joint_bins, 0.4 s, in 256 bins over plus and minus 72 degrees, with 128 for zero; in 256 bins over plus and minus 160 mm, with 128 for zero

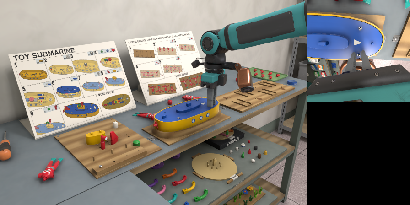R joints 18 -2 111 0 71 164, 591 -171 69, 0 0 -100, -4 -100 0, 16. Base. Camera 255 755 460, 50 -78 -38, -84 -54 -1

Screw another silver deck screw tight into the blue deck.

128 128 128 128 128 48 38 128 128 128
